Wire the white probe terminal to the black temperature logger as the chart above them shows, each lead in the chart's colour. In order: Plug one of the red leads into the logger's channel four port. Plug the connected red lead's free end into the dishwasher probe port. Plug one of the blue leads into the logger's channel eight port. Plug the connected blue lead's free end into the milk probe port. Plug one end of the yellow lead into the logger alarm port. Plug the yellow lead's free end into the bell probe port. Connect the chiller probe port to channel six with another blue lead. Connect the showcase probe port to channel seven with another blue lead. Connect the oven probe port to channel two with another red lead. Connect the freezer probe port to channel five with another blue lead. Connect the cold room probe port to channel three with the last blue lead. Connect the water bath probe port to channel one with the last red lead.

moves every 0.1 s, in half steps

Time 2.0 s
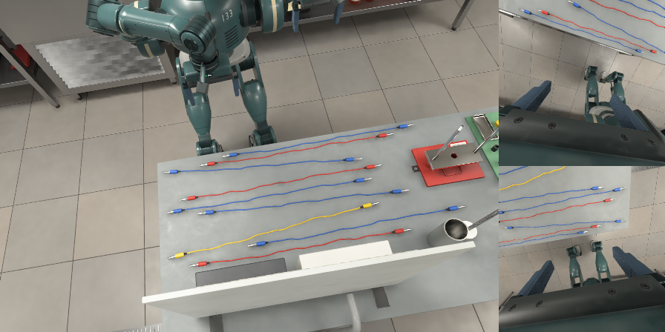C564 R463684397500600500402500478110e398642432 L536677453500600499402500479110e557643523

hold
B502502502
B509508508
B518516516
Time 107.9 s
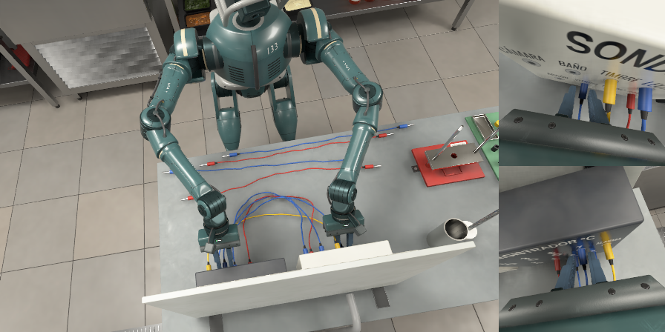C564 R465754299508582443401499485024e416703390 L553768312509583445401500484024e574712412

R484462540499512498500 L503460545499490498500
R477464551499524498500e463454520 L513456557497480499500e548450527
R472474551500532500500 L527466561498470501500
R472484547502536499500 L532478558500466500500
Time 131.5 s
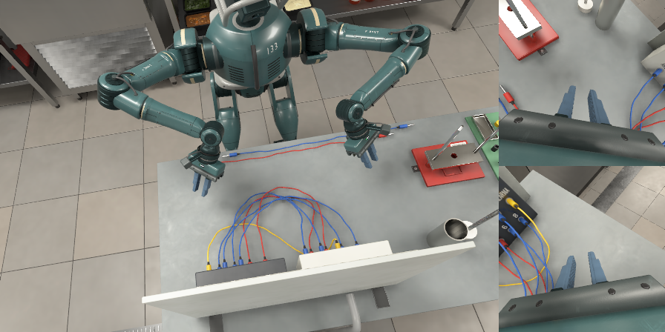C564 R442750356470582451414500551024e391683406 L582750376544582462435500424025e610696450

B500502500
B500506500
B500512500
B500519501
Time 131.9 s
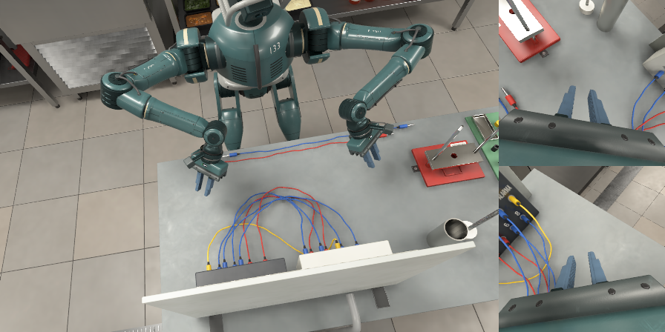C564 R446750356470582451414500551024e393683406 L585750376544582463435500424025e613696450

B500525501
B499530501
B499533501
R500500500 B499535501
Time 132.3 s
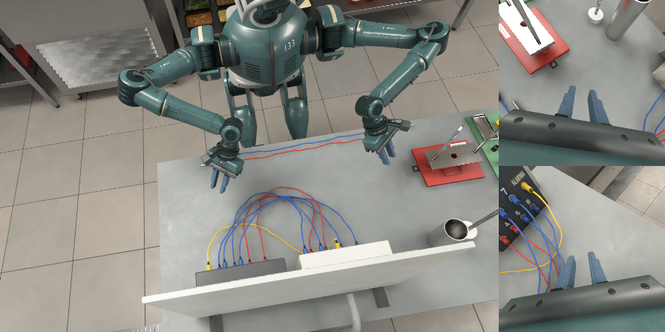C564 R459750358471582451414500551024e405683408 L598750379544582463435500424025e624696452

B500536501
B500535500
B500534500
B500531501
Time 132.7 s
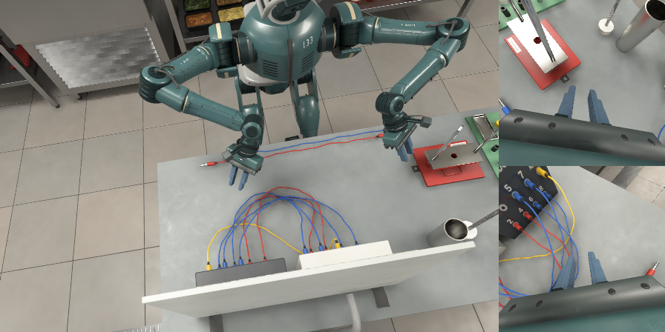C564 R473750360471582451414500551024e420683410 L612750381544582463435500424025e639696455

B500527501
B499521501
B499515500
B500509500
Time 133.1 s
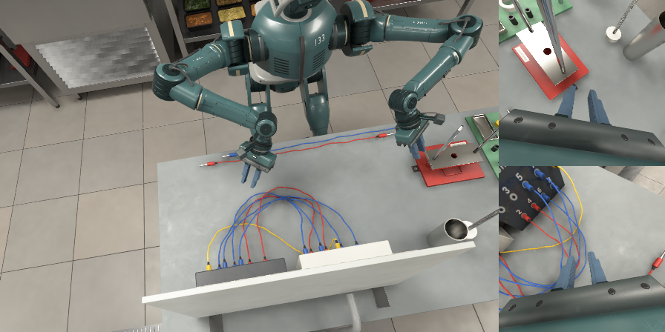C564 R482750362471582451414500551024e430683412 L621750383544582463435500424025e649696457

hold
hold
hold
hold
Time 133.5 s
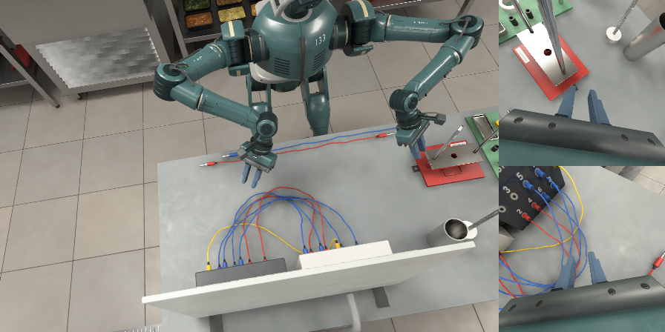C564 R482750362471582451414500551024e430683412 L621750383544582463435500424025e649696457

hold
R495506515500510500500 L500506516500490500500
R489512532500520500500 L500512535500480500500
R483518550500530500500 L501518553500470500500
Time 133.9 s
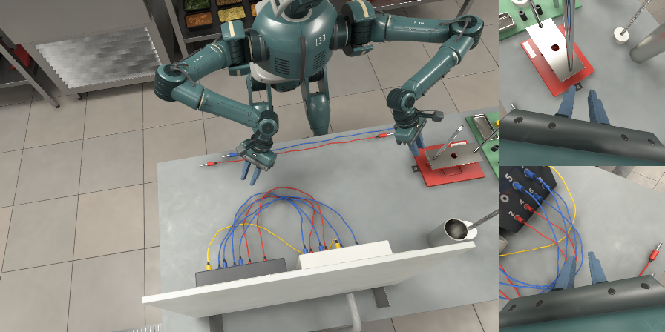C564 R481752366466582454419500559024e431683411 L621752388547582467442500418025e650696457

R480522561500536500500 L501522562500464500500
R480524565500540500500 L500524567502462499500
R480522565500540500500 L500524567502462499500
R478522566500540500500 L498524568500460500500
